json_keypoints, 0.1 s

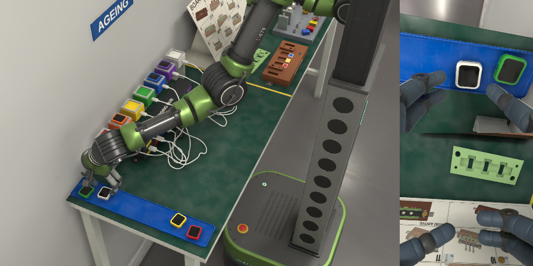R 337 -289 157, 8 1 -100, -15 99 0, 22, tips 0 -20 130, 12 19 131, -12 19 131. L 468 581 55, 0 -7 -100, 100 7 0, 46, tips 0 32 146, 12 -31 147, -12 -31 147. Base. Camera -214 1330 1292, 30 -63 -72, -90 -43 0
{"right": {"points": [327.8, -290.9, 276.5, 340.4, -310.0, 156.9, 334.0, -268.5, 156.9], "thumb": [0.0, -20.1, 129.5], "index": [11.5, 18.9, 130.9], "middle": [-11.5, 19.2, 130.8]}, "left": {"points": [467.1, 589.7, 175.0, 500.5, 583.2, 55.3, 434.6, 578.3, 55.4], "thumb": [0.0, 32.0, 145.6], "index": [11.5, -31.5, 146.9], "middle": [-11.5, -30.9, 146.6]}, "base": [0.0, 0.0, 0.000]}

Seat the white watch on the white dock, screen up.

{"right": {"points": [327.4, -290.9, 276.6, 340.1, -309.8, 157.0, 333.8, -268.7, 157.0], "thumb": [0.0, -20.3, 129.6], "index": [11.5, 19.0, 130.8], "middle": [-11.5, 19.6, 131.0]}, "left": {"points": [468.0, 588.3, 158.9, 501.4, 582.0, 39.2, 435.3, 576.5, 39.4], "thumb": [0.0, 32.3, 145.6], "index": [11.5, -31.4, 147.0], "middle": [-11.5, -30.5, 146.5]}, "base": [0.2, -0.1, 0.000]}
